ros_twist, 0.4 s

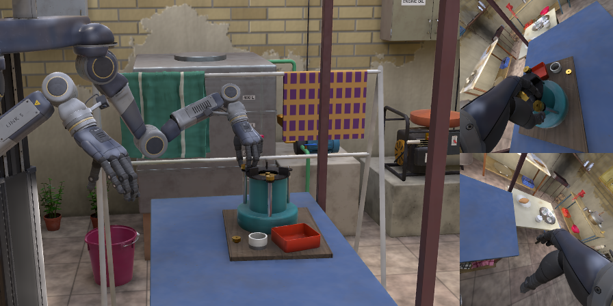R 463 -204 331, 0 0 -100, 100 0 0, 96, tips 15 -12 123, 21 106 124, 4 106 125, -13 107 122, -28 104 102. L 425 497 201, 0 0 -100, -87 49 0, 31, tips 15 -24 124, 23 -70 125, 6 -70 126, -10 -40 65, -21 -39 59. Base. Camera 1268 -1162 735, -46 85 -26, 88 48 -1

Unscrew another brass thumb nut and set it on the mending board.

right_twist: {linear: {x: 0.001, y: 0.002, z: 0.000}, angular: {x: 0.00, y: 0.00, z: 0.00}}
right_gripper: {position: 0.096}
right_thumb: {thumb_x: 0.000, thumb_y: 0.000, thumb_z: 0.000}
right_index: {index_x: 0.000, index_y: 0.000, index_z: 0.000}
right_middle: {middle_x: 0.000, middle_y: 0.000, middle_z: 0.000}
right_ring: {ring_x: 0.000, ring_y: 0.000, ring_z: 0.000}
right_little: {little_x: 0.000, little_y: 0.000, little_z: 0.000}
left_twist: {linear: {x: -0.001, y: 0.001, z: 0.000}, angular: {x: 0.00, y: -0.02, z: -1.03}}
left_gripper: {position: 0.021}
left_thumb: {thumb_x: -0.001, thumb_y: -0.009, thumb_z: 0.000}
left_index: {index_x: 0.000, index_y: 0.013, index_z: 0.000}
left_middle: {middle_x: 0.000, middle_y: 0.015, middle_z: -0.003}
left_ring: {ring_x: 0.000, ring_y: -0.001, ring_z: 0.003}
left_little: {little_x: 0.000, little_y: 0.000, little_z: 0.000}
cmd_vel: {linear: {x: 0.000, y: 0.000}, angular: {z: 0.000}}
